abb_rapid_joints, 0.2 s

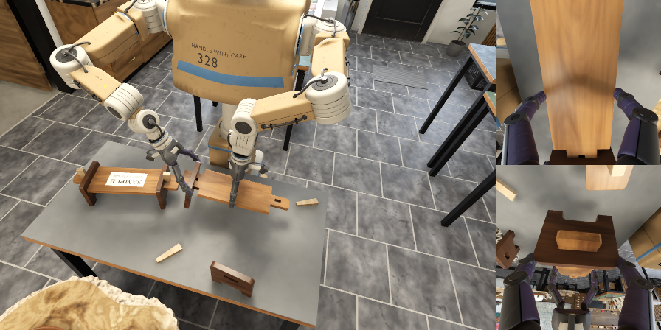R joints 76 27 -93 102 -54 -2 -29, 343 -44 171, -6 52 -85, -99 -15 -3, 120, tips 0 -72 147, 0 65 147. L joints 91 9 -115 103 -60 -6 7, 330 95 132, 1 -9 -100, 99 10 1, 104, tips 0 63 146, 0 -58 147. Torso joints 619. Base. Camera 889 237 872, -67 -13 -73, -24 97 5
T_ROB_R: MoveAbsJ [75.8,26.8,-93.0,102.1,-54.3,-2.0,-28.7], vmax, fine, tool0;
T_ROB_R: g_MoveTo 119.8;
T_ROB_R: Set_thumb [0.0,-71.8,146.5];
T_ROB_R: Set_index [0.0,64.6,146.9];
T_ROB_L: MoveAbsJ [90.7,9.4,-115.3,102.6,-60.0,-6.1,7.4], vmax, fine, tool0;
T_ROB_L: g_MoveTo 103.8;
T_ROB_L: Set_thumb [0.0,62.7,146.2];
T_ROB_L: Set_index [0.0,-57.7,147.0];
Set_torso [619.0];
Set_base [0.0,0.0,0.0];

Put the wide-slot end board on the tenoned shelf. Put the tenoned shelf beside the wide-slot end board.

T_ROB_R: MoveAbsJ [73.8,24.5,-94.1,99.5,-52.9,-3.9,-30.0], vmax, fine, tool0;
T_ROB_R: g_MoveTo 104.4;
T_ROB_R: Set_thumb [0.0,-55.9,150.8];
T_ROB_R: Set_index [0.0,30.9,148.6];
T_ROB_L: MoveAbsJ [88.2,10.0,-116.6,101.0,-57.9,-8.0,5.0], vmax, fine, tool0;
T_ROB_L: g_MoveTo 89.0;
T_ROB_L: Set_thumb [0.0,42.8,147.6];
T_ROB_L: Set_index [0.0,-27.7,146.0];
